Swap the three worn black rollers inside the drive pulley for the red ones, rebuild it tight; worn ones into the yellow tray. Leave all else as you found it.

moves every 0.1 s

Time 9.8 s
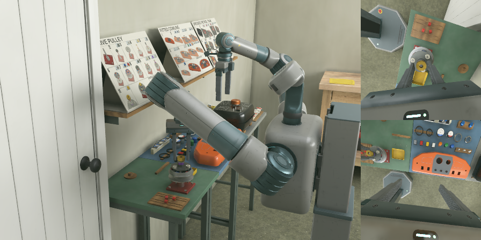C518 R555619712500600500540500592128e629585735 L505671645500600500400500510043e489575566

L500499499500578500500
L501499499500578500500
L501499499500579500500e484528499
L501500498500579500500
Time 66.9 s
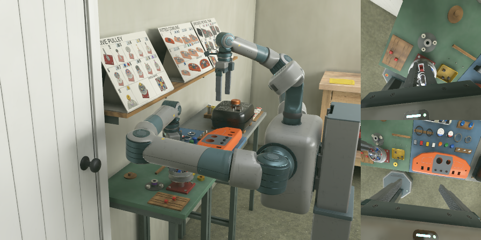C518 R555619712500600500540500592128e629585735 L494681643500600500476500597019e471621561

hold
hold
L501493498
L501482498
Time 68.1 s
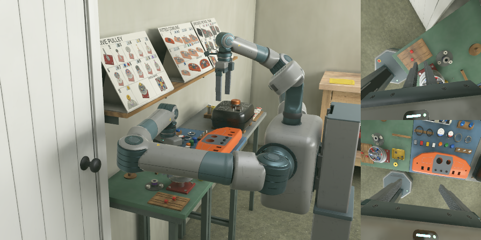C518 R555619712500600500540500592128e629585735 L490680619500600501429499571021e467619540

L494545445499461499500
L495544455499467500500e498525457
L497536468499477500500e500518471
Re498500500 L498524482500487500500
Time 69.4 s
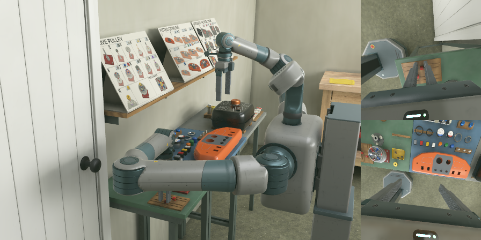C518 R555619712500600500540500592128e629585735 L488698604500600500408500540021e466630522

L501505499
hold
hold
hold
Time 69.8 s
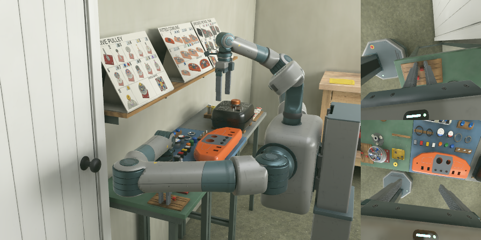C518 R555619712500600500540500592128e629585735 L488700604500600500409500541021e466631522

L500499499500500500479
hold
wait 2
L501498499500499500500
L501489500500497500500
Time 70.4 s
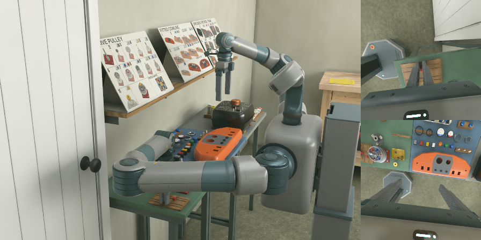C518 R555619712500600500540500592128e629585735 L488700604500600500409500541011e466631522

L502479503500491500500
L506470512500474500500
L510465522500455500500
L512464530500440500500
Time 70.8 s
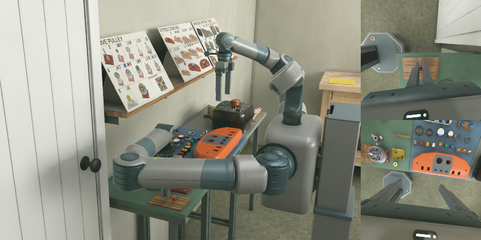C518 R555619712500600500540500592128e629585735 L489694606500600500403500526011e466626526

L513464533500433500500
L513465533500431500500
L514464533500430500500
L514464534501430501500e508467535
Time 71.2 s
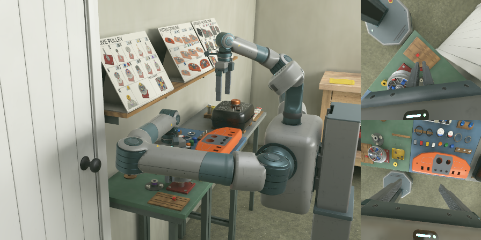C518 R555619712500600500540500592128e629585735 L493681618500600500415500447011e467618538

L514464534501430501500e511464537
L514466534501430500500
L514467535501430500500
L514470536500430500500
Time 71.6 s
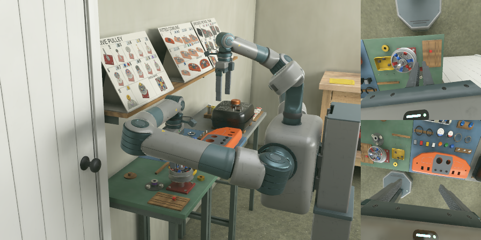C518 R555619712500600500540500592128e629585735 L497670630500600500477500403011e470607549

L515474537500430500500
L516479538500430500500
L516484539501432500500
L514490533501443500500
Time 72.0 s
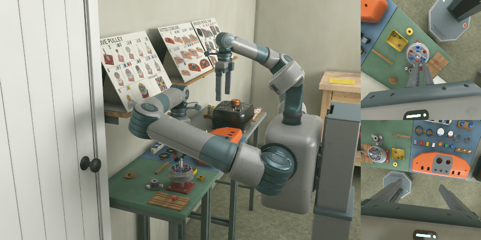C518 R555619712500600500540500592128e629585735 L501664641500600500543500410011e476597561

L511496525501457500500
L508501519501468500500
L508503516500473500500e516480518
L509504516500475500500e533449518
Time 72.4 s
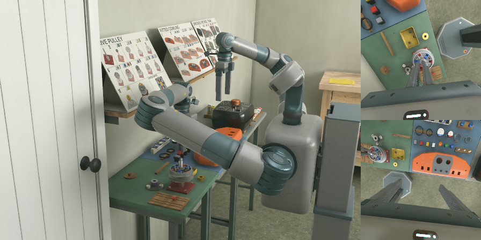C518 R555619712500600500540500592128e629585735 L505663650500600500583500444011e481593568

L509512516500476500500e552425523
L507526516501476500500e565424531
L503535512501479500500e558446533
L498537507502486501500e538475528
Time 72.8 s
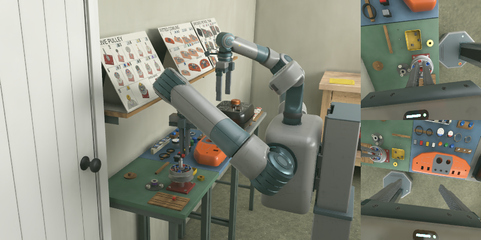C518 R555619712500600500540500592128e629585735 L508670655501600499594499467011e498571577

L496530502e519494519
L498520499
L500511498
L501504499500500500500
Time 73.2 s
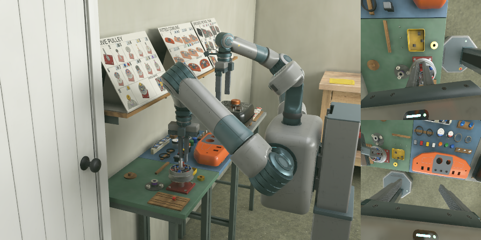C518 R554619712500600500540500592128e629585734 L507678656500600500596500473011e503569581

L501501499
hold
hold
hold
L501500498
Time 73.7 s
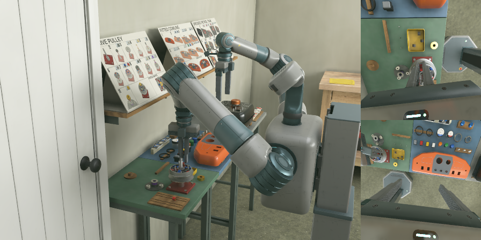C518 R555619712500600500540500592128e629585734 L507679656500600500596500473011e503569581

L501502498
L501504497
L501505498
L501505498
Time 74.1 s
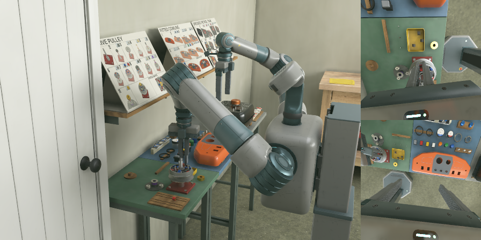C518 R555619712500600500540500592128e629585734 L507680656500600500596500473011e503570582

hold
hold
hold
hold
L500499499500500500510
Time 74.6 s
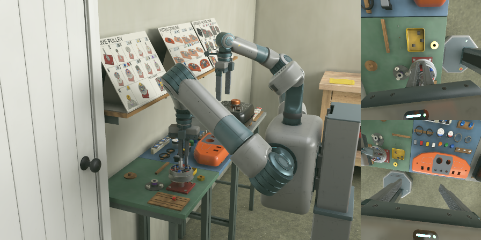C518 R555619712500600500540500592128e629585734 L507681656500600500596500473011e503570582

L500499499500500500507
hold
hold
L501492498
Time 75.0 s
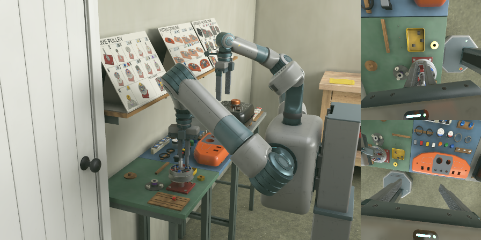C518 R555619712500600500540500592128e629585734 L507681656500600500596500473018e503570582

L501481498
L499468493500510500500
L497459484500527500500
L494460474500545500500
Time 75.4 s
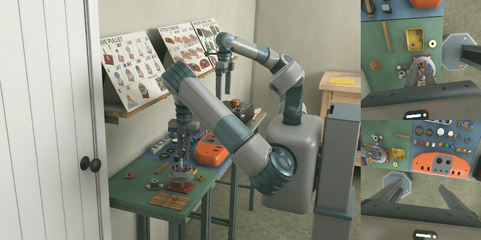C518 R555619712500600499540500592128e629585734 L507673655500600500593500464018e502567578

L491469466500559500500
L490482462500567500500
L490493462500571500500
L491502463500573500503
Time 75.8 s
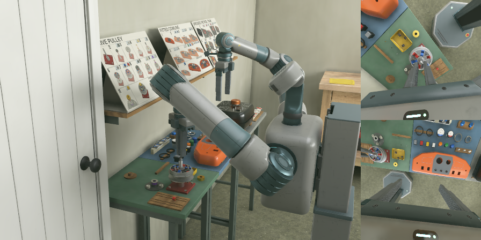C518 R555619712500600500540500592128e629585734 L504665644500600500549500413018e493569564

L492509464500573500500
L492515465500573500500e470530469
L492521466500573500500
L492525467500573500500
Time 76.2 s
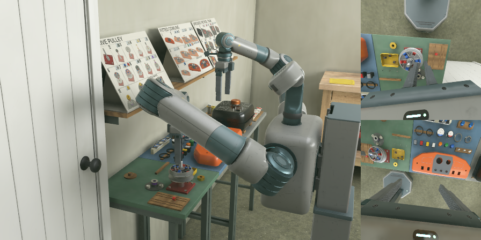C518 R555619712500600500540500592128e629585735 L501670633500600500470500405021e483578553

L492529467500573500500
L492530467500573500500
L492531467500573500500e479537473
L493531468500573501500e482535473
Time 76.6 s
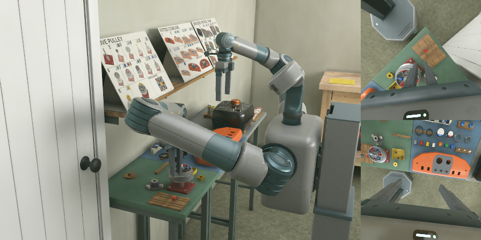C518 R555619712500600500540500592128e629585735 L499679623500600500410500456021e475591544

L493531468500573501500e485533474
L494532469500569500500e486534473
L494533472500561500500
L496529479500547500500
